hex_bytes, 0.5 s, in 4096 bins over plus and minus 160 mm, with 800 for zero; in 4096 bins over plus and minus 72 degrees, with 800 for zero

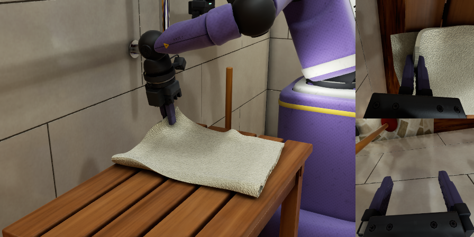R 71 164 1225, 0 100 0, -52 0 -85, 68. L -25 316 923, 16 97 17, 82 -4 -57, 3. Camera 808, -1 32 95, 100 2 0

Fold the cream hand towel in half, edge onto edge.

8048007FE8008008000007888197C2845858789ED4
